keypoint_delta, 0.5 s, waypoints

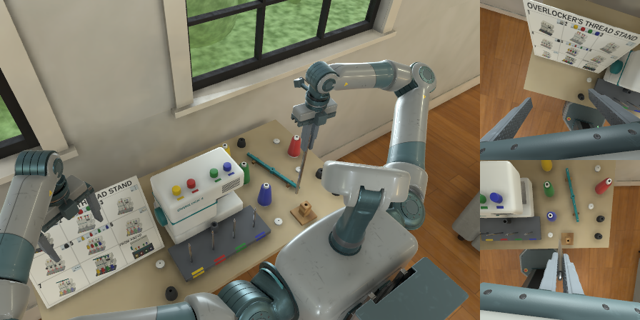R 240 805 841, 0 100 0, 91 0 41, 11. L -395 806 493, -1 100 0, 53 0 85, 128. Base. Camera 1204, 2 72 69, 100 -3 0

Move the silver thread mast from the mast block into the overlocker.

R313499458510500504488500500 L499501499500499500500500500 B500500500
